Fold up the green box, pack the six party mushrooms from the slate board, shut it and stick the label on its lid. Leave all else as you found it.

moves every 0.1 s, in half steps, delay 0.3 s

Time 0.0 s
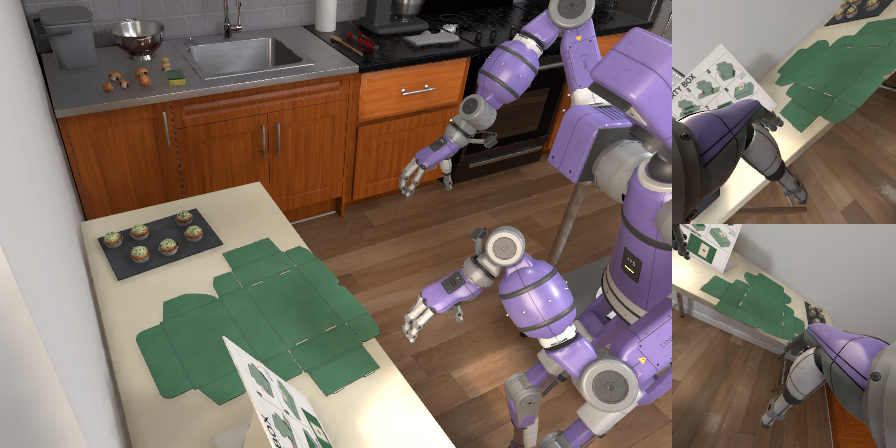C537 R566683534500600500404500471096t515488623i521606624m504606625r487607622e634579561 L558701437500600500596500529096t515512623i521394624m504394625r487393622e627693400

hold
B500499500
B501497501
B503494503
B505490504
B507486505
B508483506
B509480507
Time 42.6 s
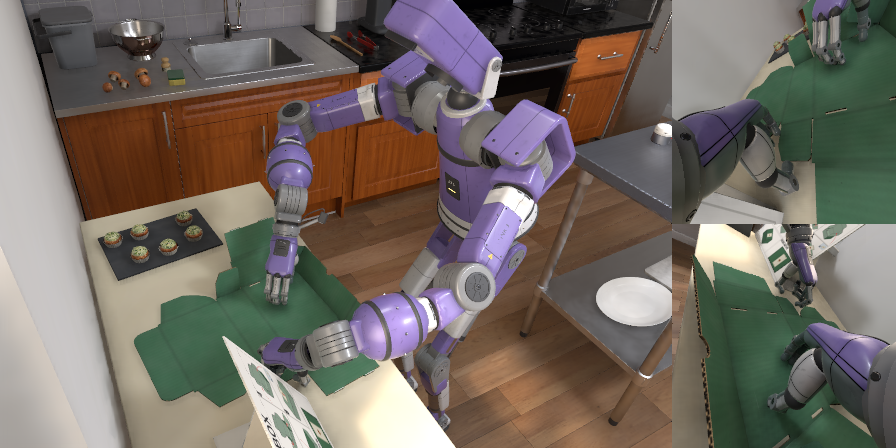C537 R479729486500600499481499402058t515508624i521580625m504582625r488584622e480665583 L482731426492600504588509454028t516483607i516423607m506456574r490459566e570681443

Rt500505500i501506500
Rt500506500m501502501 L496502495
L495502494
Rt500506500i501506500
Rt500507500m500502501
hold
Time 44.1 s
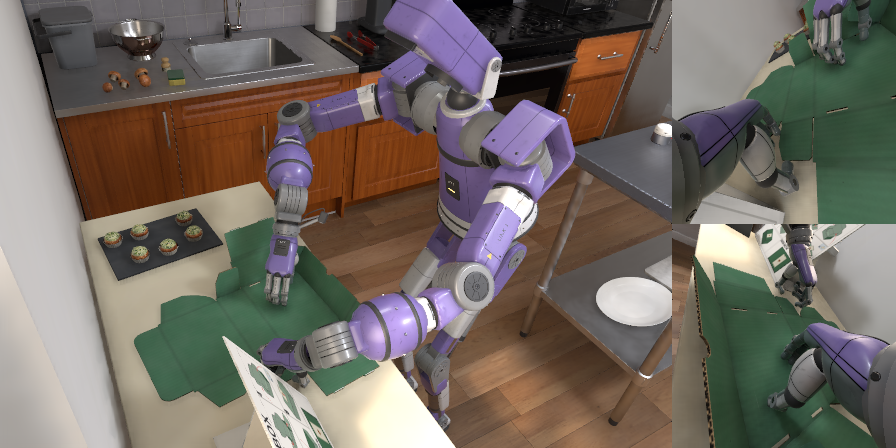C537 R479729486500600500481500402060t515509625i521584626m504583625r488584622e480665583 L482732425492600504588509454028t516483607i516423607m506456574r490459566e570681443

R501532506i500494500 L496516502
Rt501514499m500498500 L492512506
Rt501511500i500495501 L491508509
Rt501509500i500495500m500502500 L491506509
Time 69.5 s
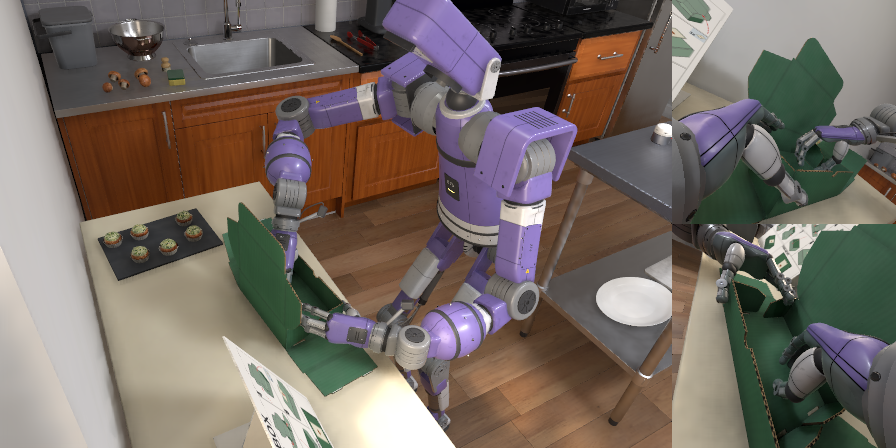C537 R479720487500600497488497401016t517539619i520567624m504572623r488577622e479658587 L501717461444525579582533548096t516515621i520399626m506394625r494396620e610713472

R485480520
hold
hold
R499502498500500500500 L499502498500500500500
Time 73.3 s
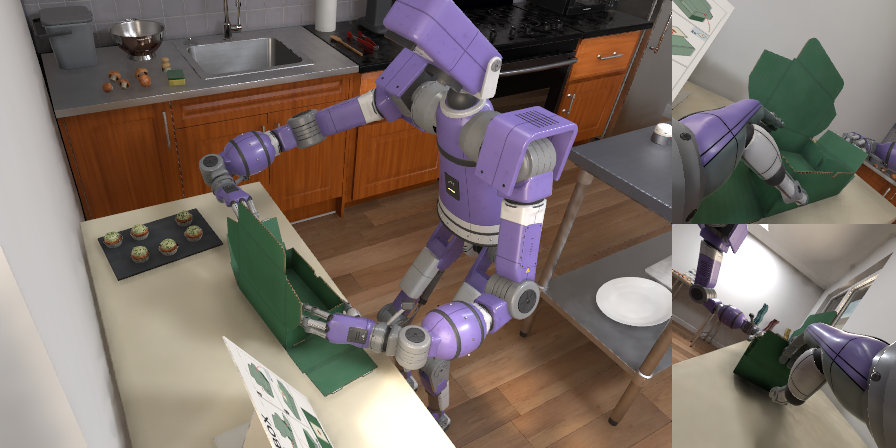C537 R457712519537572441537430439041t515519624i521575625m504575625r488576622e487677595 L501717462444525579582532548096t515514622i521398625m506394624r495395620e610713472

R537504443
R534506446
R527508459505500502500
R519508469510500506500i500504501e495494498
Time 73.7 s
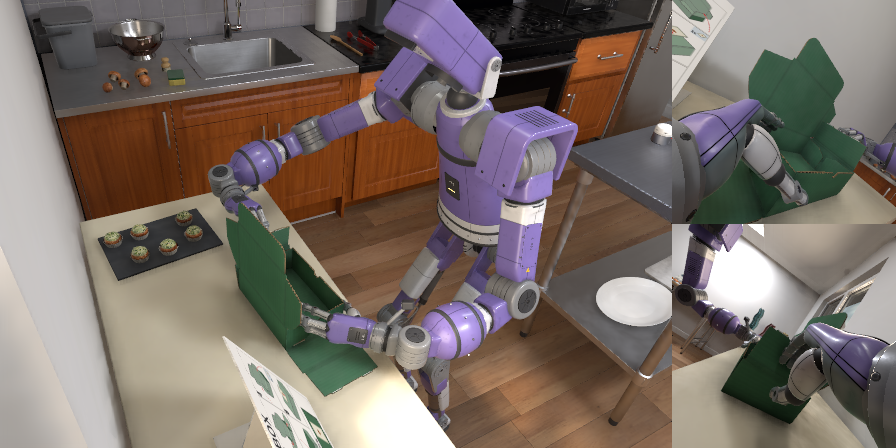C537 R465711507537569438536428440041t515519624i521574625m504575625r488576622e490681594 L501717462444525579582532548096t515514622i521398625m506394624r495395620e610713472

R513512476519500511500i500505501
R508514480525500515500i500505501
R508512485531500519500
R508510485534500521500i500499500m500502501
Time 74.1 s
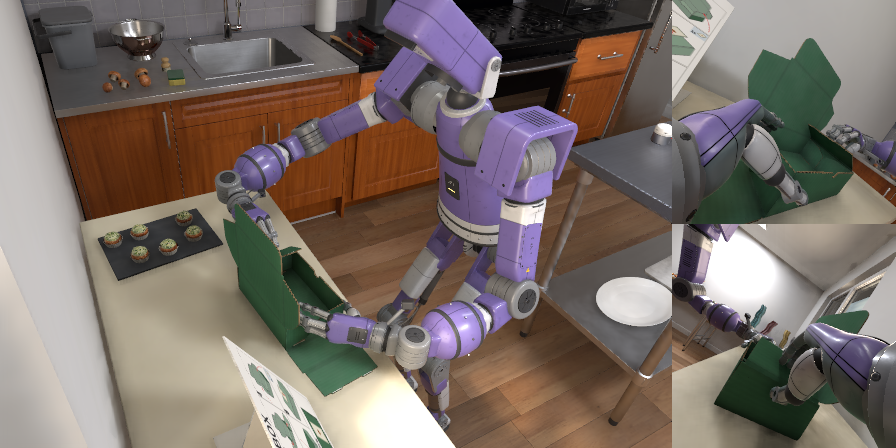C537 R469712501535575443538433436041t515519624i521574625m504574625r488576622e489681593 L501717462444525579582532548096t515514622i521398625m506394624r495395620e610713472

R507510486540500523500
R507512486543500526500m500502501
R507512486546498527500e473450475
R507512488549498528500
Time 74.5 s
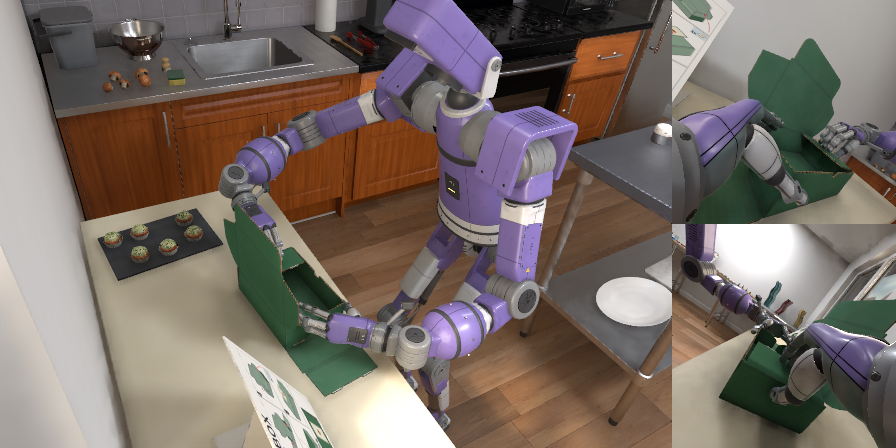C537 R470715499523590463546457423042t515518624i521576626m504575625r488576622e486675593 L501717462444525579582532548096t515514622i521398625m506394624r495395620e610713472

R506512488552500531500m500501501
R506514488553500532500
R504516489556500533500
R500516491553500532500
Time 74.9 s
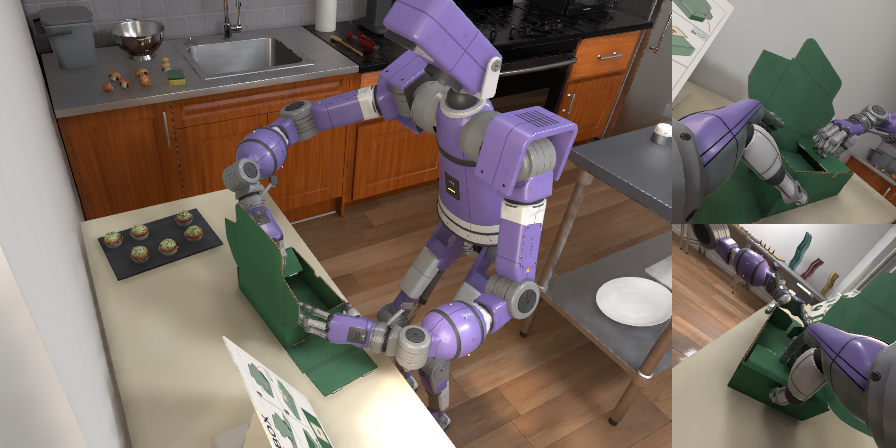C537 R471717498503600496552495415043t515518624i521575626m504576625r488576622e481665587 L501717462444525579582532548096t515514622i521398625m506394624r495394619e610713472

R497512495534500521500t501502500m500500501
Rm500499501
Rt500502500
Rt500502500
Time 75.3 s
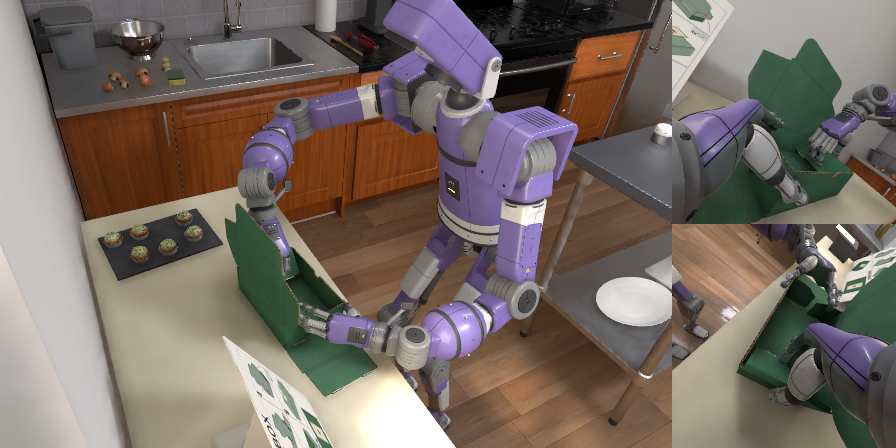C537 R471719498483594529549533420044t515517624i521575626m504576626r488576622e479658573 L501717461444525579582532548096t515514622i521398625m506394624r495394619e610713472

hold
Rm500498500
Rm500498499
hold
Rt499502500
Rm500497499
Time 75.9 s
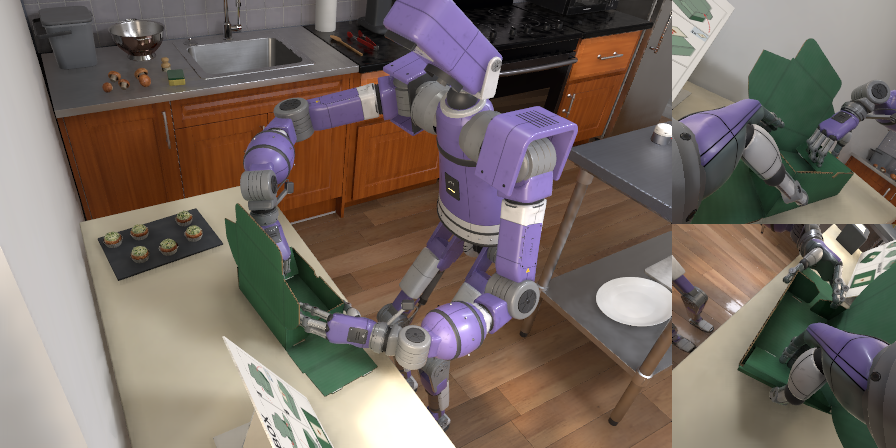C537 R471719498482594529549534420043t515518625i521575626m504576626r488576622e479658573 L501717462444525579582532548096t515514622i521398625m506394624r495394619e610713472

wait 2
R493508499503500501500t500501500i500494500m500499500r500495500
R490514498
R491516500i500494500r500494500
R493516503499500498500t500504499i500498499m500499500r500496500
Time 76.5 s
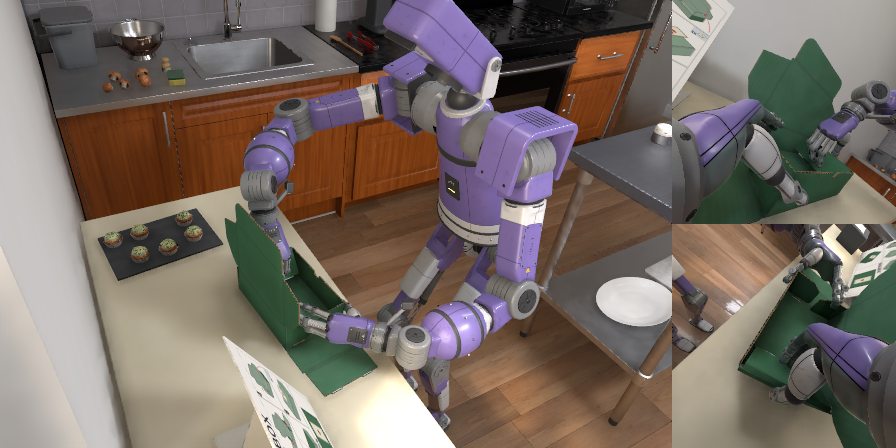C537 R471720498482594529549534420042t515518625i521574626m504576625r488575622e479659573 L501717462444525579582532548096t515514622i521398625m506394624r495394619e610713472

R492512506495500498500t500508498i500498499m500498499
R492512506492502497500
R492510506490502494500t500506500i500498500m500498500r500498499
R494510505489500492500
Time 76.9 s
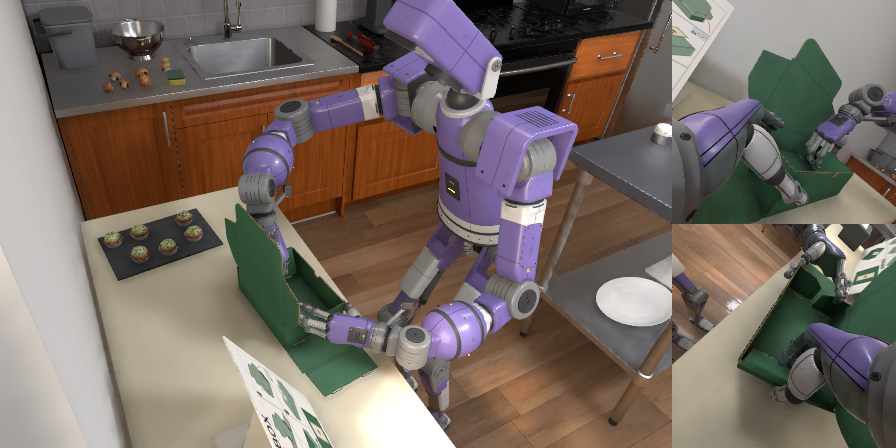C537 R470722498483594529549533420034t515522624i521569625m504575625r488569622e479660573 L501717461444525579582532548096t515514622i521398625m506394624r495394619e610713472

R494510507487500491500t500503500i499498500m500498500
R494510507484500490500t500503500i499497500m500497500e502508528
R494508507483500488500i500496500m500497500
R493506508484500490500t500503500m500497500r499500500
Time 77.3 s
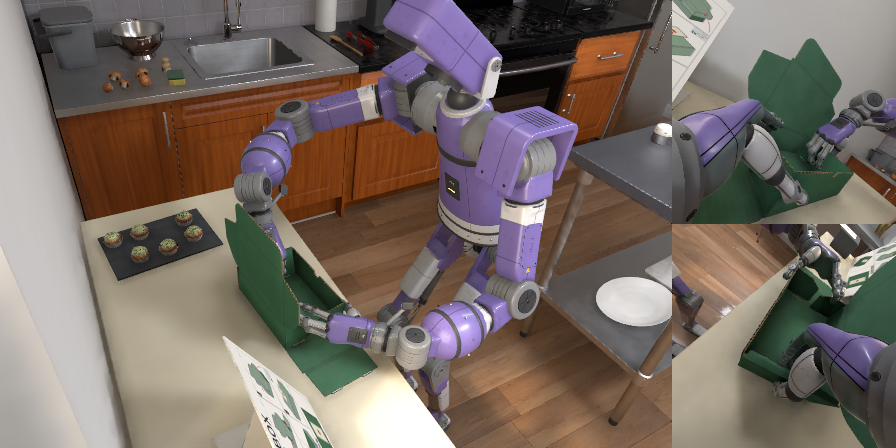C537 R469724500487597521550525417027t515528624i521567625m504573625r488568621e479662578 L501717461444525579582532548096t515514622i521398625m506394624r495394619e610713472

R493504508485498492500i500496500m500497500
R494504505488496493500t500503499i500496499
R496502502494498496500t500504499i500494499m500497500
Rt500505499i500494499
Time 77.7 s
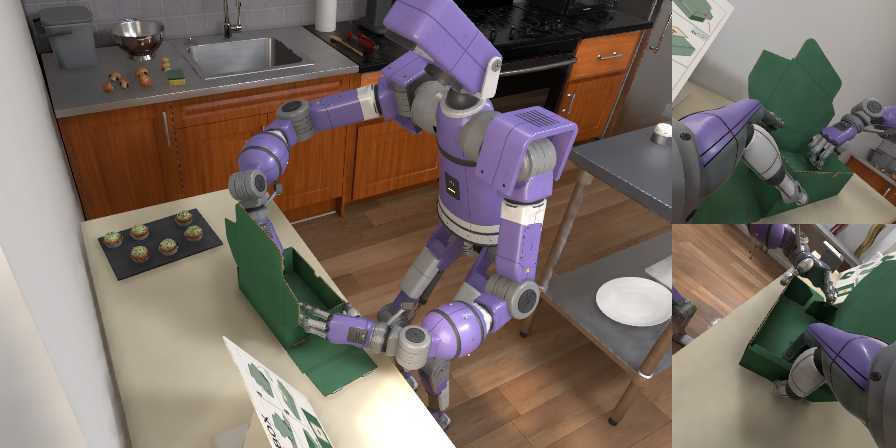C537 R468725501494599510552511415021t515531624i521565625m504569625r487567621e480664583 L501717461444525579582532548096t515514622i521398625m506394624r495394619e610713472

Rt500505499i500494499m500498500r501500500
Rt501506498i500493498m500497499 L497502499500500500500
Rt501507498i500492498m500497499
R499500498t501507498i499492498m500497499
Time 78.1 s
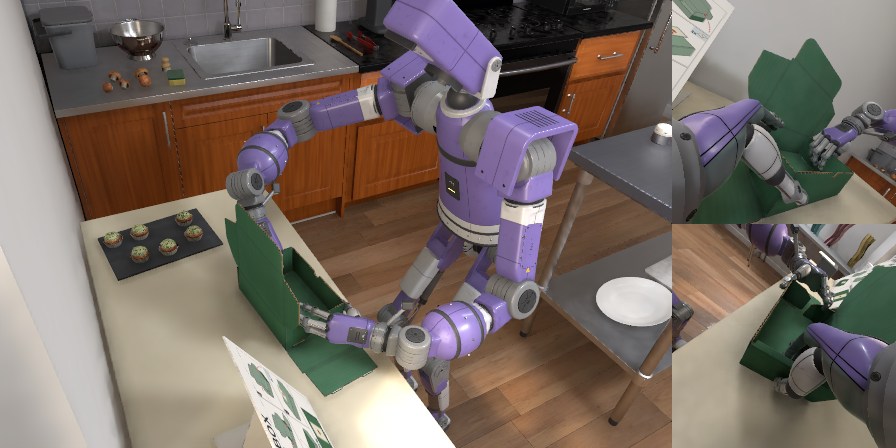C537 R468725501496600507553508415015t515535623i521563625m504566625r487567621e480665584 L501717461444525579582532548096t515514622i521398625m506394624r495394619e610713472

Rt500508498r500499500 L500506500
Rt500509497i499493498m500498500
Rt501510497m500498500
Rt501510497i500494498m500498500
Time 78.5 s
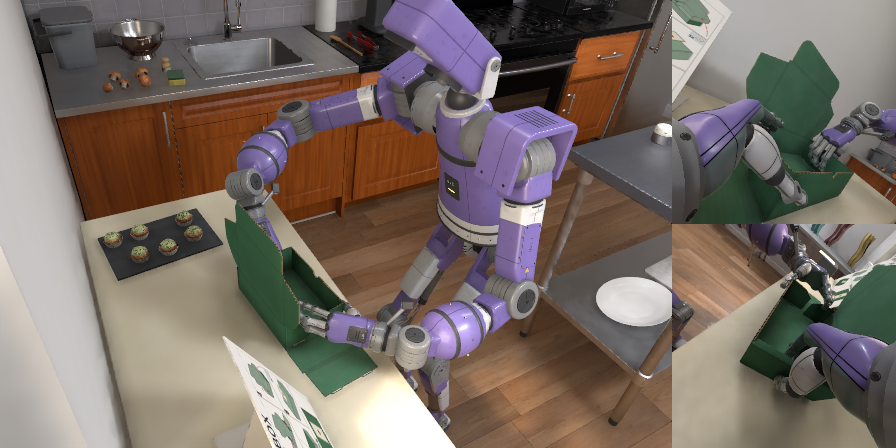C537 R468725501496600507553508415009t516537622i521559625m504562624r488567621e480665584 L501716461444525579581534547096t515515622i521398625m504395625r491397621e610713472

Rt501510497i500494498r500499500
Rt501510497i500493498m500498500 L501516502506500493500
R503502496497498499500t501511497 L501526502508500489500
R503502496494498496500 L502528504510500489500
R501504497493500494500t501512496i500492498r500499500
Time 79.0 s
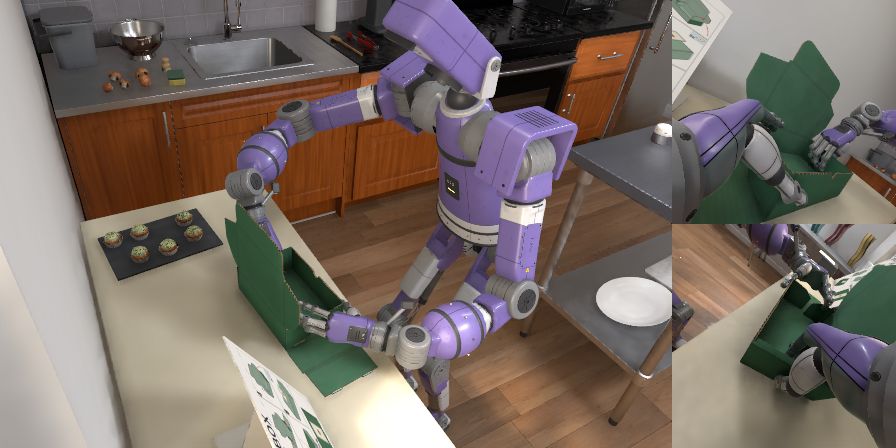C537 R468725501496600507553508415006t516538622i521558624m504560624r488566621e480665584 L501716461444525579581533548096t515514622i521398625m504395625r491397621e610713472

R501502497493500494500t501513495m500498499
R501502497494500496500
R500504496496498497500
hold
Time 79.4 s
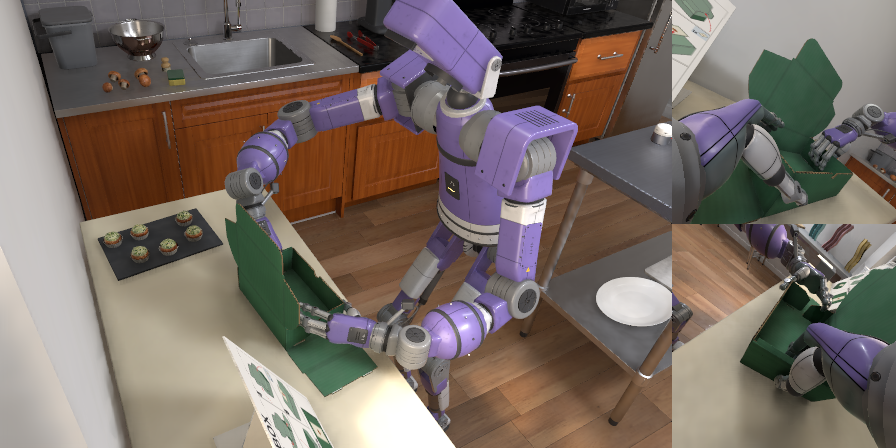C537 R468725501498600503553504415006t515538623i521558625m504560624r488565621e481666585 L501717462444524579582531548096t515514622i521398625m506394625r495394619e610713472

R502502495t501512496i499491497
hold
Lr496507502
L501512502t500502500i500496499m498500500r496504501
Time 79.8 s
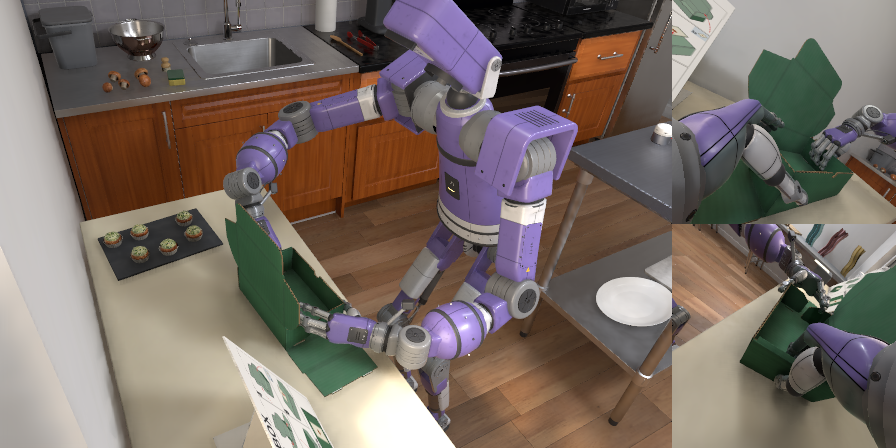C537 R468725501499600501553502416005t516538623i521557625m504559624r488565621e481666585 L501717462444525579582532548096t515514622i521398625m506394625r495394619e610713472

L504498503507500488500t499506498i500490496m498494497r496496499
L505480502508496479500t500508495i499491495m498490494r495491497
L506464499508492470500t501508494i500488493m498490494r496491497
L507456501505490469500t505506495i500491494m499493496r496491496
L506456504497490470500t500503498i500494496r495493496
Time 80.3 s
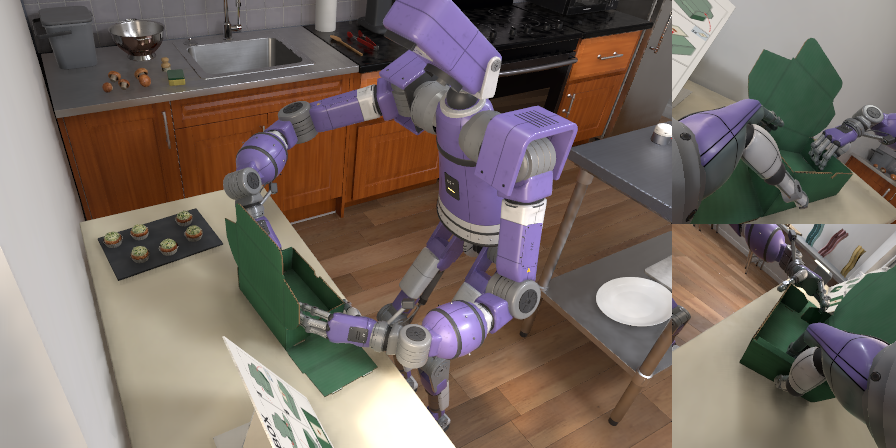C537 R468725501499600501554502416005t516538623i521557625m504559624r488565621e481666585 L502716462445526579583528549096t514519620i521391623m506390623r493391618e613712470

L501462506488490475500t498500499r497496498
L499464507480492476500t498499500m500499500r499499500
L497470508474494479500
L497472508471494481500
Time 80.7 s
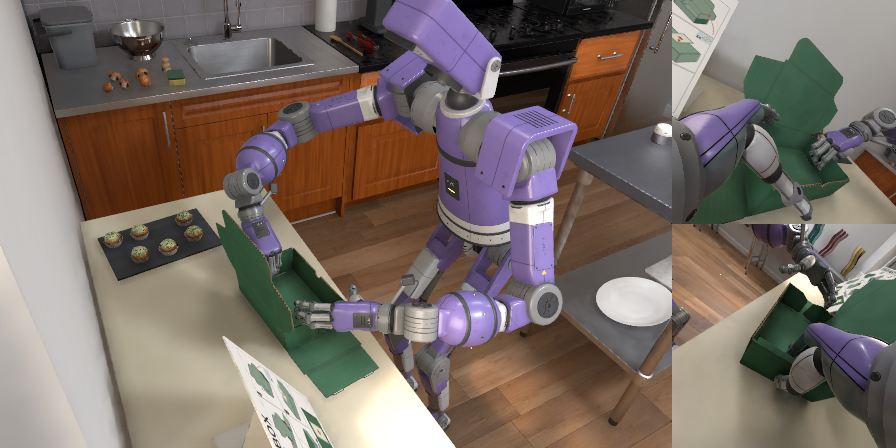C537 R468725501499600501554502416005t515538623i521558625m504559624r488565621e481666585 L503708462446538575583511555096t516526616i521382617m504382618r487380613e620705459

L495476509469494481500
L494476512467496482500
L492480517467498482500
L492482520466498485500
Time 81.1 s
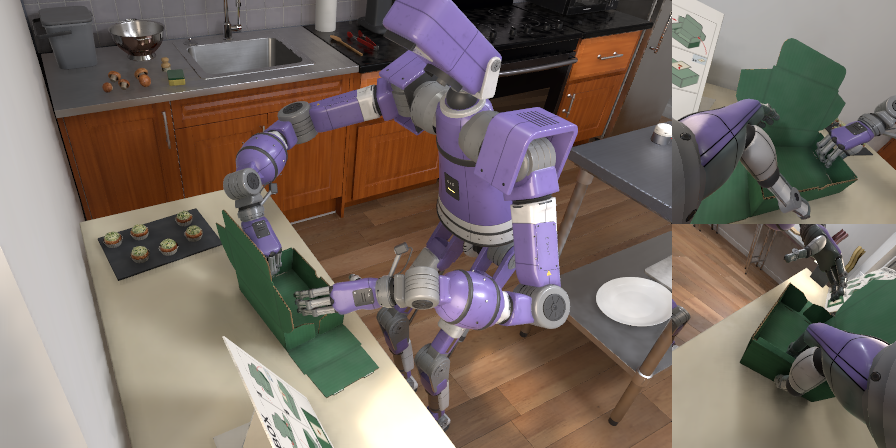C537 R468725501499600501554502416005t515538623i521558625m504559624r488565621e481666585 L503702463449559563582509557096t515525616i521382616m504381618r487380614e616702454

L490486525465498488500
L490488529465498488500
L487492533464500488500
L486494535464500490500
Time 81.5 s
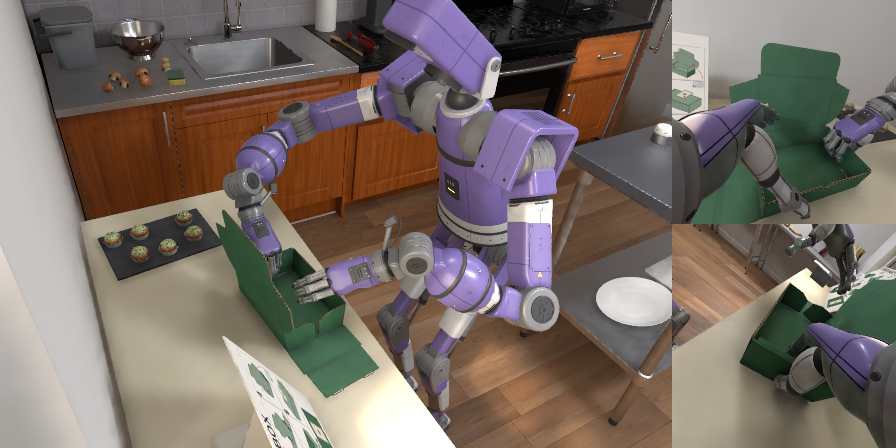C537 R468725501499600501554502416005t515538623i521558625m504559624r488565621e481666585 L501699466456577546582513556096t515525616i521382616m504381618r487380614e608701451

L484498541463502493500
L484500545464502495500
L484502550462502494500
L484502550462502494500
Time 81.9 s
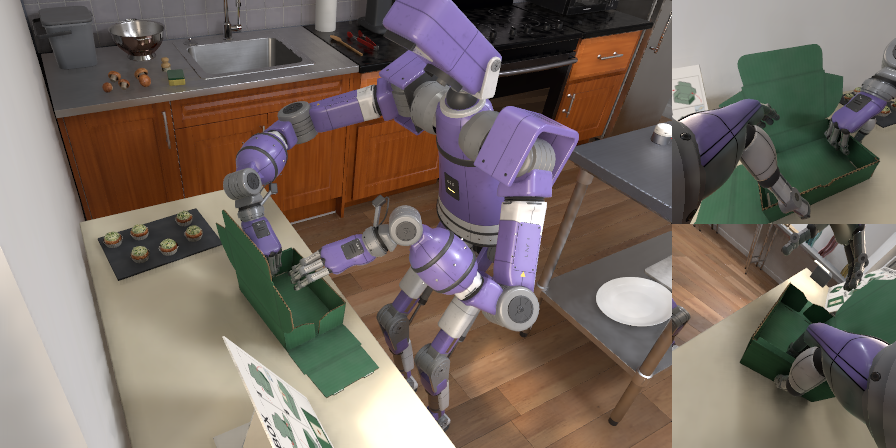C537 R468725501499600501554502416005t515538623i521558625m504559624r488565621e481666585 L499698472462589524582521553096t515525616i521382616m504381618r487380614e596702453

L485504547463502493500
L485504547464502495500
L489502534474502497500e462494514
hold
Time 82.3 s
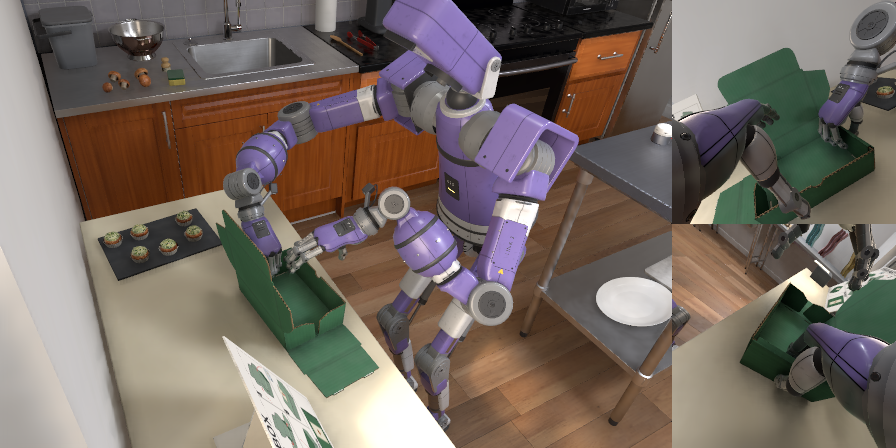C537 R468725501499600501554502416005t515538623i521558625m504559624r488565621e481666585 L496698481465594500584531544096t515525616i521382616m504381618r487380614e585702458

hold
hold
hold
hold
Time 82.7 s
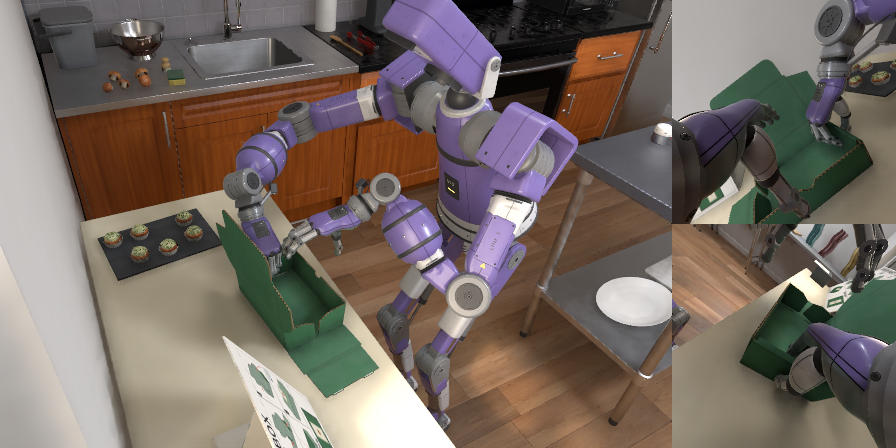C537 R468725501499600501554502416005t515539623i521558625m504560624r488565621e481666585 L494698486467593486585536539096t515525616i521382616m504381618r487380614e580701459

L501500502
hold
L501498502
hold
hold
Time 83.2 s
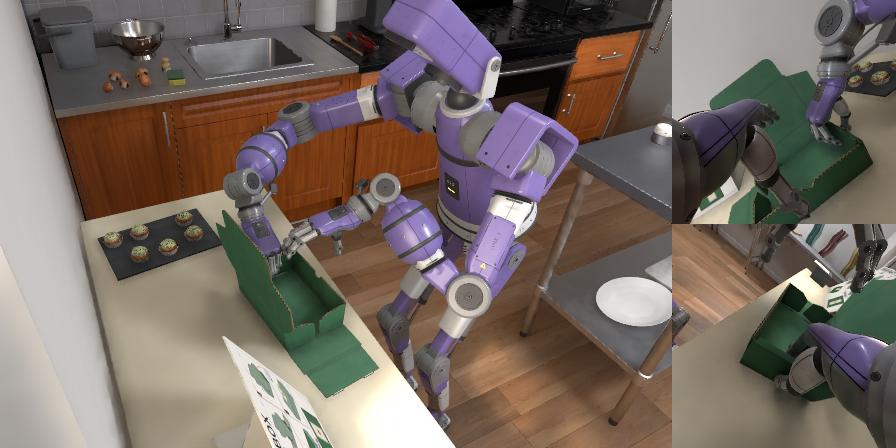C537 R468725501499600501554501416005t515539623i521558625m504560624r488565621e481666585 L494698486467594487585535539096t515525616i521382616m504381618r487380614e580701459

hold
Lt501499500i500499500
Lt522485505i501494497m500497500
Lt551457501i503487491m500486497r499494497
Lt561427485i505482487m500478493r498488494
Lt539409465i505481484m500473486r496481488
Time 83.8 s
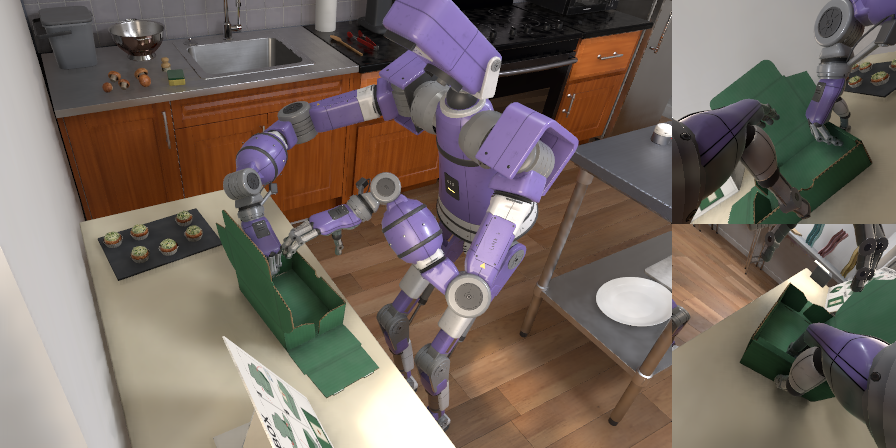C537 R468725501499600501554501416005t515539623i521558625m504560624r488565621e481666585 L494698486467594487585535539096t521522617i521380616m504380618r487380614e580701459

Rt500512496m500498500 Lt495412457i503488489m500482489r496482487
Lt477442469r497488490
Lt483476487i500500499m500497498r499497497
Lt490498502i495515514m500511509r500504504
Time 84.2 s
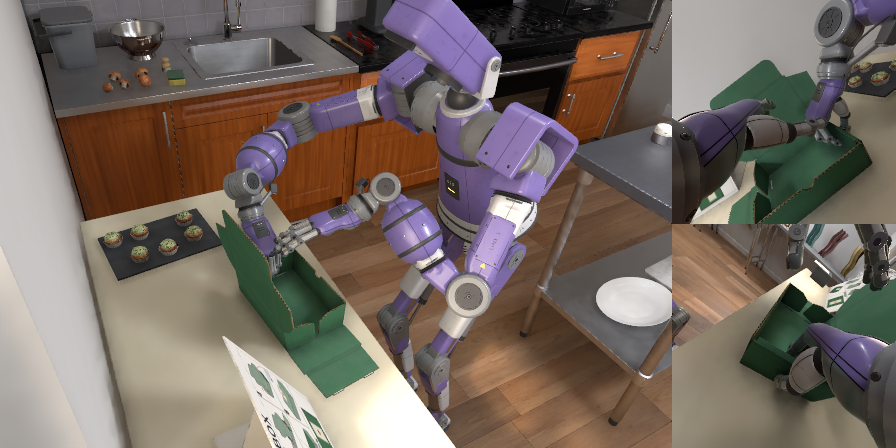C537 R468725501499600501554501416005t515539623i521558625m504560624r488565621e481666585 L494698486467594487585535539055t582425588i526358599m504351606r484361603e579701459

Lt492515512i490545529m499554522r501533519
Lt483529514i492576527m500595500r505581510
Lt474541506i496576513m502588464r507592474
Lt470540495i499547500m504551450r506564449
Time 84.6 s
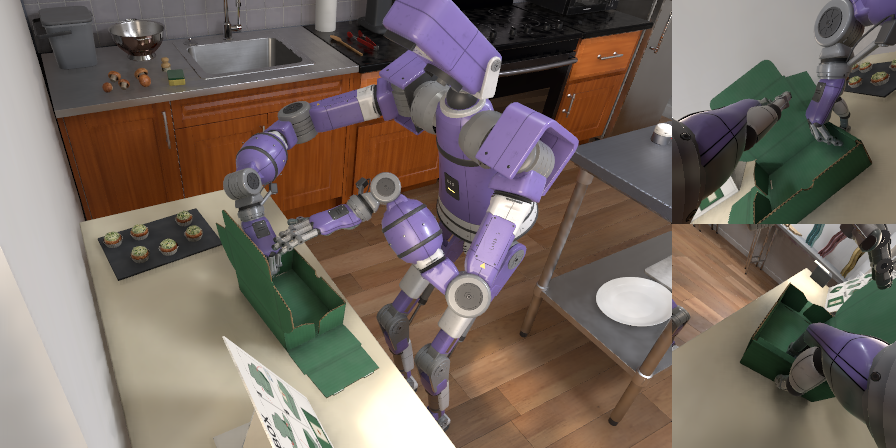C537 R468725501499600501554501416005t515539623i521558625m504559625r488565621e481666585 L494698486467594487585535539019t559404581i521373613m504367617r483366607e580701459

Lt478527493r503523458
Lt486515494i500504499
Lt494505498i501503499r500501495
L494504510t498502499r500500498
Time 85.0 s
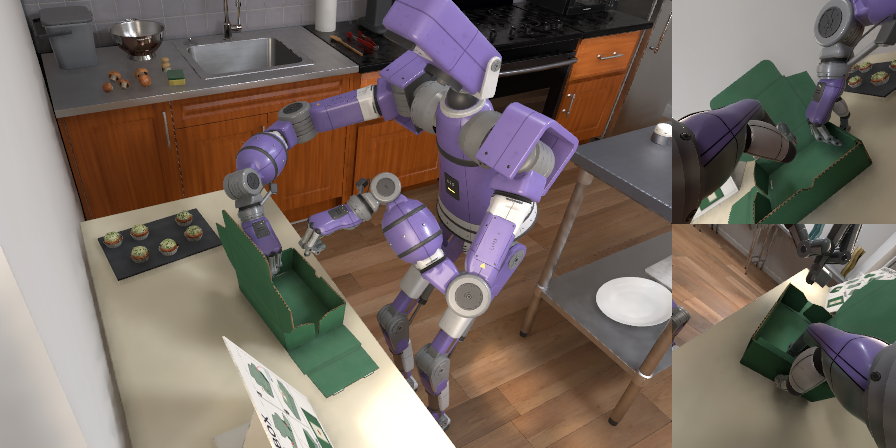C537 R468725501499600501554501416005t515539623i521558625m504559625r488565621e481666585 L494698486467594487585535539000t529450584i517449626m506456577r490459571e580701459

L469516541499500503500t498501499
L446526572496500506500
L435530586496500506500i500501500e447506565
L439534582496500506500e453502560
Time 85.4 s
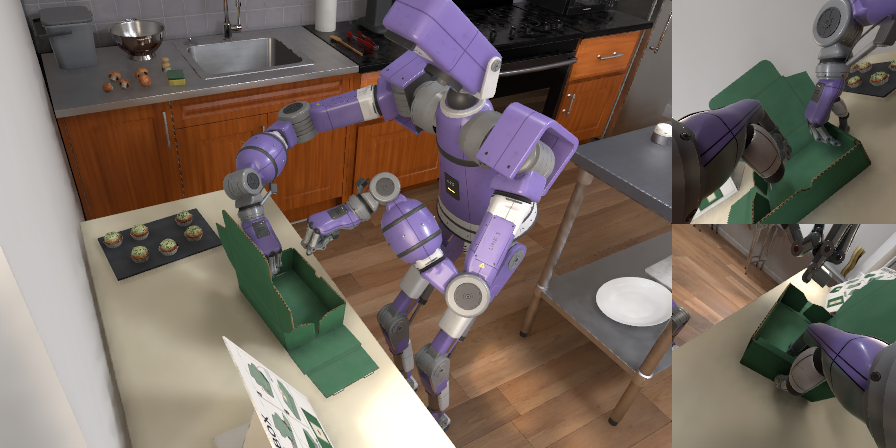C537 R468725500499600501554502416005t515538623i521558625m504559625r488565621e481666585 L492699490467593487585536539000t522455582i518452625m507456575r490460566e577702462

L457544558
L478550533
L493544512
L499532503
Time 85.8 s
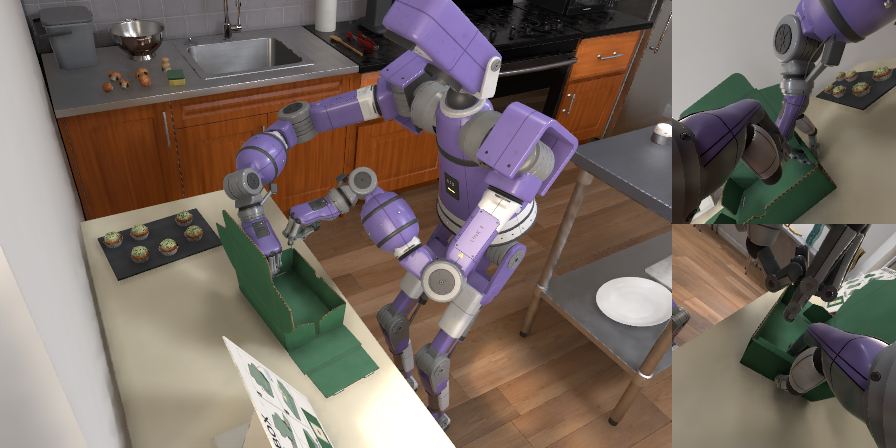C537 R468725501499600501554501416005t515539623i521558626m504560625r488565621e481666585 L480706505464592484584540538000t521456581i518452624m507456575r490460566e569703474

L501522497
L501522497i500499500
L501526497
L501530497i499499500
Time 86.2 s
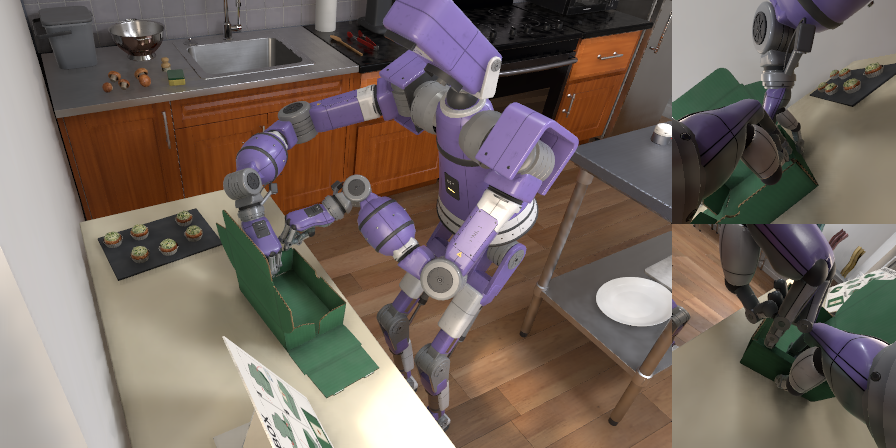C537 R468725501499600501554502416005t515539623i521558626m504560625r488565621e481666585 L479712507462591484583541538000t521456581i517452624m507456575r490460566e571705476

L501532497i499500500
L500532496i500499500
L500534496
hold
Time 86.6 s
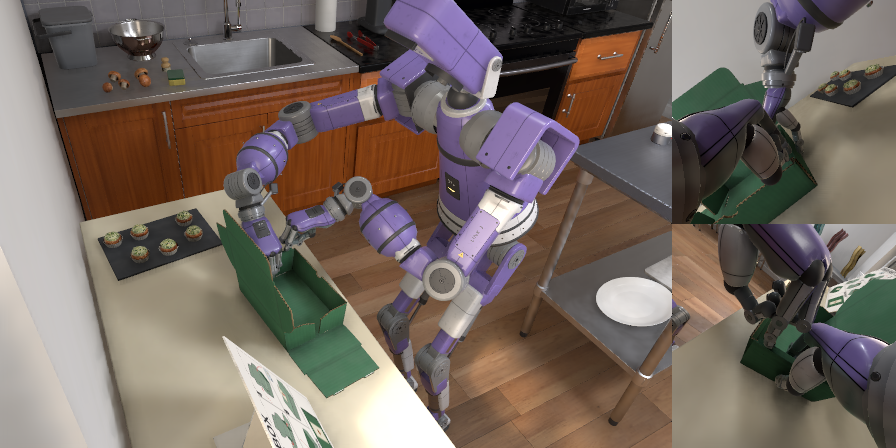C537 R468725501499600501554502416005t515539623i521558626m504560625r488565621e481666585 L479713507461591484583542538000t521456580i517452624m507456575r490460566e572705476

hold
hold
Li500499500
hold
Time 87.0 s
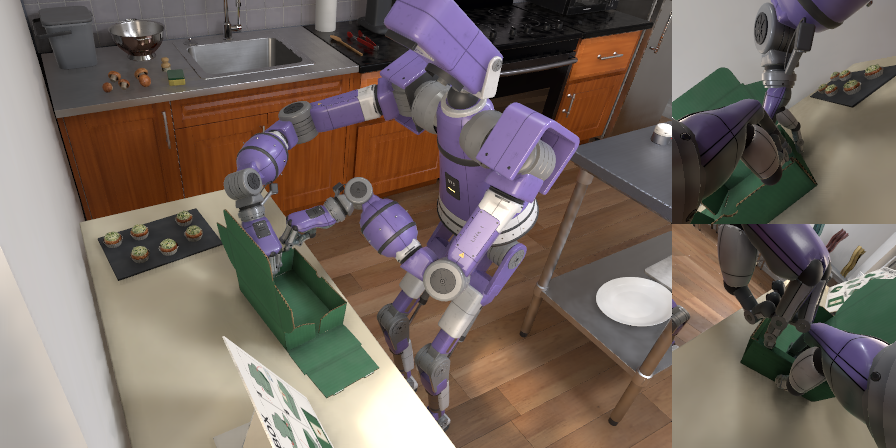C537 R468725501499600501554502416005t514539623i521558626m504560625r488565621e481666585 L479713507461591484582542538000t521456580i517452624m507456575r490460566e572705476

hold
Rt501507498i500494498 L498532496i499498500
Rt500502500i500499500m500499500 L498528496
Rt500499500i500501500m500501500r500501500 L498522496
Rt500499500i500501500m500502500r500502500 L498514496
Rt500498500i500502500m500503500r500503500 L498508496e496496495
Rt500498500i500503500m500503500r500503500 L498506496
Rt500492500i500509499m500507500r500507500 L498504496
Rt501490500i500510499m500507500r500508500
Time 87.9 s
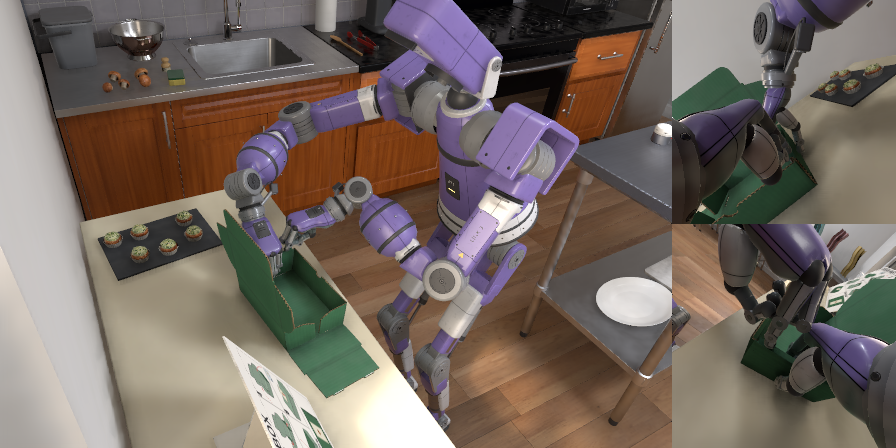C537 R468725501499600501554502416009t514537623i521560626m504561625r488566621e481666585 L479713507462591484583541538000t521456580i517452624m507456575r490460566e571705476

Rt501491501i500507500r500505501
Rt501494501r500501501 L501506497
Rr500498500 Li499496500
R500502500r500496500
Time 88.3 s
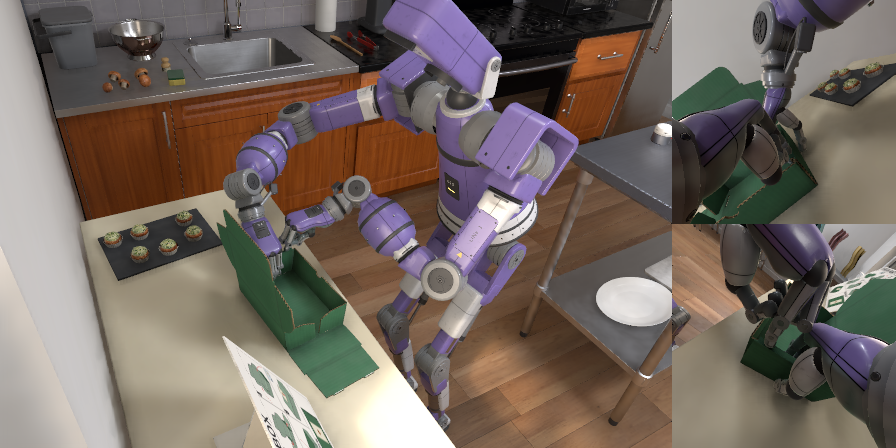C537 R468725501499600501554502416026t515528623i521569625m504569625r488574621e481666585 L479712507463591484583540538000t521456580i517453624m507456575r490460566e571705475

R501502502t500499500 Li499495501
Li499495501
R501500502 Li499494501
Li499494501
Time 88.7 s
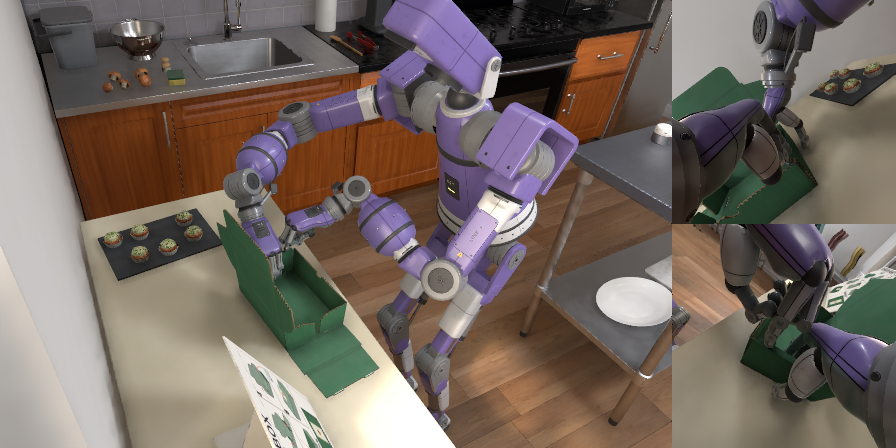C537 R468725501499600501554502416031t515524624i521570626m504570625r488572622e481666585 L479712507463591484583540538000t521456580i517453624m507456575r490460566e571705475

Li499493501
hold
Rt500494500i500505500m500506500r500505500 L500494496i499493501
Rt500489500i500510500m500511500r500510500 L501472493i498491502
R500486500 L511458477501506497500i499493501
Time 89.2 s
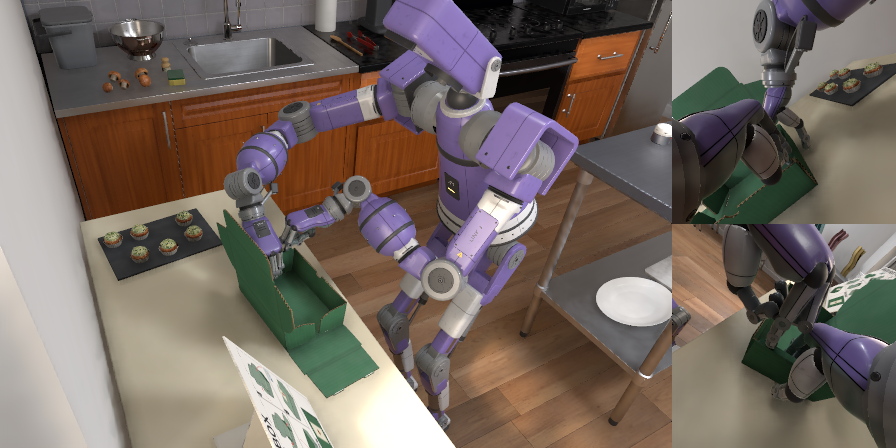C537 R468725501499600501554502416031t515524624i521570626m504570625r488571622e481666586 L479713507463591484583540538000t521456580i517452625m507456575r490460566e571705475

R500458500 L531460454502514495500i500501500
R502436499t500498500 L548468429503520492500i501503499e542484416
R502430499500502500500 L554472419504522489500i500503499e555476405
R503438496499508498500 L555476414504524489500e566468405
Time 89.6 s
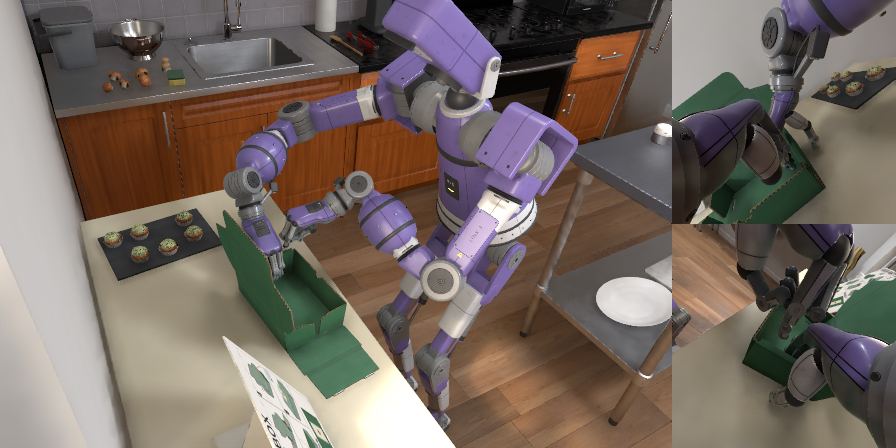C537 R468721501499600501554501416052t515514624i521580626m504580625r488580622e481665586 L482706502464592486586538534000t521456580i517449625m507456575r490460566e572703471

R506446490496518497500 L554482413504528489500i500501500
R515464484496528497500 L550490414501530488500
R518474478495534498500 L546494414501530488500
R521486474495538498500 L543500413500532491500
